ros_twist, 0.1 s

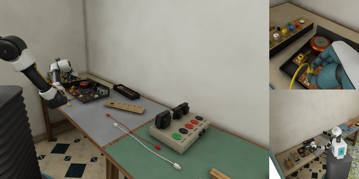R 522 -337 121, 34 33 -88, 72 -69 2, 0, tips 15 36 124, 16 57 126, 7 45 63, -10 43 56, -22 42 51. Base. Camera -784 -542 522, 90 -26 -35, -26 -97 5

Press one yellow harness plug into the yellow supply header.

twist: {linear: {x: -0.023, y: -0.052, z: 0.012}, angular: {x: 0.25, y: -0.36, z: -0.80}}
gripper: {position: 0.000}
thumb: {thumb_x: 0.000, thumb_y: 0.000, thumb_z: 0.000}
index: {index_x: 0.000, index_y: 0.000, index_z: 0.000}
middle: {middle_x: 0.000, middle_y: 0.000, middle_z: 0.000}
ring: {ring_x: 0.000, ring_y: 0.000, ring_z: 0.000}
little: {little_x: 0.000, little_y: 0.000, little_z: 0.000}
cmd_vel: {linear: {x: 0.000, y: 0.000}, angular: {z: 0.00}}
